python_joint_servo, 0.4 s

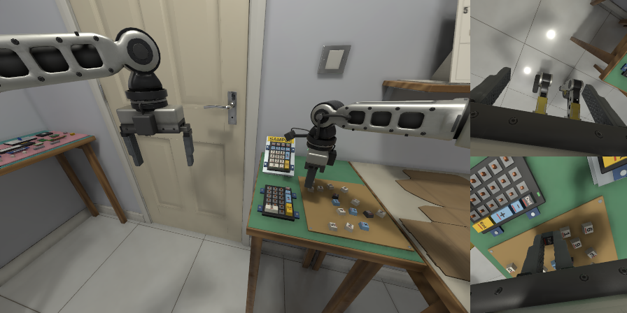R joints 113 38 -116 81 -70 82 -26, 519 -230 52, 0 0 -100, 89 -45 0, 15. L joints 121 37 -101 92 115 -97 54, 447 164 172, 0 0 -100, 0 -100 0, 110. Torso joints 261. Base. Camera 131 0 355, 88 0 -48, 0 -100 0
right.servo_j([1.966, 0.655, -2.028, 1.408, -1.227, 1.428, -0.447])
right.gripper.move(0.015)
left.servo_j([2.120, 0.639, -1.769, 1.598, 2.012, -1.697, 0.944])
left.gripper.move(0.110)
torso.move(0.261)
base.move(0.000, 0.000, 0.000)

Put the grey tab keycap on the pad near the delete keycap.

right.servo_j([1.889, 0.438, -1.958, 1.285, -1.221, 1.419, -0.539])
right.gripper.move(0.000)
